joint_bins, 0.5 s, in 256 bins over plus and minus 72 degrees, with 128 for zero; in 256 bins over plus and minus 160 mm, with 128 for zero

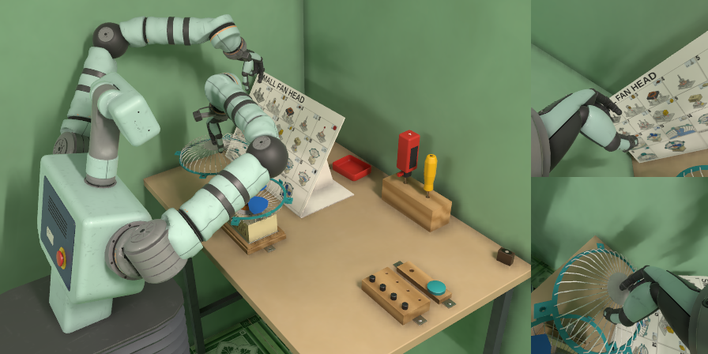R joints 124 26 -71 82 130 -85 29, 461 143 198, -3 -20 -98, 17 96 -20, 20, tips 13 19 104, 13 66 105, 5 38 54. L joints 160 60 -130 83 -95 79 -140, 629 220 312, 0 0 -100, -94 -34 0, 28, tips 13 -11 104, 12 -68 105, 5 -37 62. Torso joints 129. Base. Camera -167 -1153 1006, 43 73 -54, 84 -54 -5

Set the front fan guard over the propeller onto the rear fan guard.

118 166 133 162 134 125 125 61 128 128 128 128 128 128 128 128 128 128 128 128 128 128 128 128 90 128 128 128 128 128 128 128 128 128 129 128 128 128
